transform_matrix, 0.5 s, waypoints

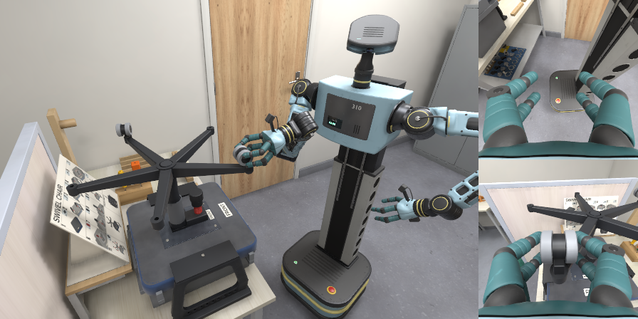R 595 -67 1204, 90 -32 -28, -34 -94 -1, 41, tips 19 -28 130, 19 29 131, -19 29 131, -19 -28 130. L 147 230 905, -5 -80 -60, -100 7 0, 59, tips 19 38 131, 19 -37 131, -19 -37 131, -19 37 131. Base. Camera 1081 466 1635, -56 -64 -52, -75 67 -2
right matrix: 0.264 -0.335 0.904 0.595 -0.107 -0.942 -0.318 -0.067 0.959 -0.012 -0.285 1.204; gripper: 0.041; thumb: 0.019 -0.028 0.130; index: 0.019 0.029 0.131; middle: -0.019 0.029 0.131; ring: -0.019 -0.028 0.130
left matrix: -0.042 -0.998 -0.054 0.147 -0.599 0.068 -0.798 0.230 0.800 -0.001 -0.600 0.905; gripper: 0.059; thumb: 0.019 0.038 0.131; index: 0.019 -0.037 0.131; middle: -0.019 -0.037 0.131; ring: -0.019 0.037 0.131
base: 0.000 0.000 0.000

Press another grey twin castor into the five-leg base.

right matrix: 0.270 -0.336 0.902 0.596 -0.116 -0.942 -0.316 -0.068 0.956 -0.020 -0.294 1.208; gripper: 0.026; thumb: 0.019 0.000 0.119; index: 0.019 -0.013 0.110; middle: -0.019 -0.014 0.110; ring: -0.019 0.014 0.110
left matrix: -0.043 -0.998 -0.053 0.147 -0.599 0.068 -0.798 0.231 0.800 -0.002 -0.600 0.904; gripper: 0.060; index: 0.019 -0.038 0.131; middle: -0.019 -0.038 0.131; ring: -0.019 0.038 0.131
